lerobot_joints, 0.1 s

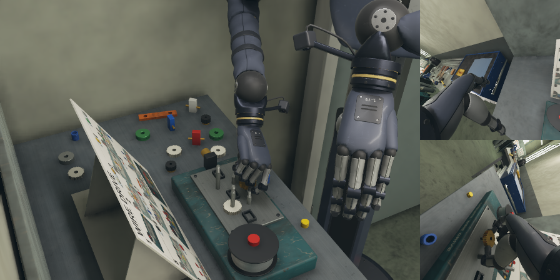R joints -52 25 -1 130 9 -32 -28, 250 -265 949, 26 -31 -91, 76 65 0, 18, tips 17 24 106, 17 69 107, 7 44 63, -10 42 56, -22 42 51. L joints 94 7 -94 101 -123 89 -85, 503 -78 1239, 0 0 -100, -100 0 0, 96, tips 15 12 123, 21 -106 124, 4 -106 125, -13 -107 122, -28 -104 102. Torso joints 931. Camera 1074 -126 1739, -76 -20 -62, -26 97 0
{"right_j1.pos": -52.4, "right_j2.pos": 25.3, "right_j3.pos": -1.1, "right_j4.pos": 129.7, "right_j5.pos": 8.6, "right_j6.pos": -32.2, "right_j7.pos": -27.6, "right_grip.pos": 19, "right_thumb_x.pos": 16.9, "right_thumb_y.pos": 23.5, "right_thumb_z.pos": 106.3, "right_index_x.pos": 17.1, "right_index_y.pos": 69.2, "right_index_z.pos": 107.0, "right_middle_x.pos": 6.7, "right_middle_y.pos": 44.5, "right_middle_z.pos": 62.8, "right_ring_x.pos": -10.1, "right_ring_y.pos": 42.0, "right_ring_z.pos": 56.1, "right_little_x.pos": -22.0, "right_little_y.pos": 41.8, "right_little_z.pos": 50.6, "left_j1.pos": 94.2, "left_j2.pos": 7.3, "left_j3.pos": -93.7, "left_j4.pos": 101.4, "left_j5.pos": -123.5, "left_j6.pos": 89.2, "left_j7.pos": -84.5, "left_grip.pos": 100, "left_thumb_x.pos": 15.0, "left_thumb_y.pos": 12.0, "left_thumb_z.pos": 123.1, "left_index_x.pos": 21.1, "left_index_y.pos": -105.6, "left_index_z.pos": 124.2, "left_middle_x.pos": 4.0, "left_middle_y.pos": -106.2, "left_middle_z.pos": 125.3, "left_ring_x.pos": -12.6, "left_ring_y.pos": -106.9, "left_ring_z.pos": 121.5, "left_little_x.pos": -28.2, "left_little_y.pos": -104.4, "left_little_z.pos": 102.2, "t1.pos": 930.9}

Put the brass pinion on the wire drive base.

{"right_j1.pos": -52.0, "right_j2.pos": 25.1, "right_j3.pos": -1.4, "right_j4.pos": 128.7, "right_j5.pos": 8.5, "right_j6.pos": -31.5, "right_j7.pos": -27.7, "right_grip.pos": 3, "right_thumb_x.pos": 17.1, "right_thumb_y.pos": 30.2, "right_thumb_z.pos": 103.9, "right_index_x.pos": 18.1, "right_index_y.pos": 61.2, "right_index_z.pos": 104.3, "right_middle_x.pos": 6.7, "right_middle_y.pos": 44.5, "right_middle_z.pos": 62.7, "right_ring_x.pos": -10.5, "right_ring_y.pos": 41.5, "right_ring_z.pos": 56.7, "right_little_x.pos": -21.5, "right_little_y.pos": 41.4, "right_little_z.pos": 50.8, "left_j1.pos": 94.2, "left_j2.pos": 7.3, "left_j3.pos": -93.7, "left_j4.pos": 101.5, "left_j5.pos": -123.5, "left_j6.pos": 89.2, "left_j7.pos": -84.5, "left_grip.pos": 100, "left_thumb_x.pos": 15.0, "left_thumb_y.pos": 12.0, "left_thumb_z.pos": 123.1, "left_index_x.pos": 21.1, "left_index_y.pos": -105.6, "left_index_z.pos": 124.2, "left_middle_x.pos": 4.0, "left_middle_y.pos": -106.2, "left_middle_z.pos": 125.3, "left_ring_x.pos": -12.6, "left_ring_y.pos": -106.9, "left_ring_z.pos": 121.5, "left_little_x.pos": -28.2, "left_little_y.pos": -104.4, "left_little_z.pos": 102.2, "t1.pos": 931.0}
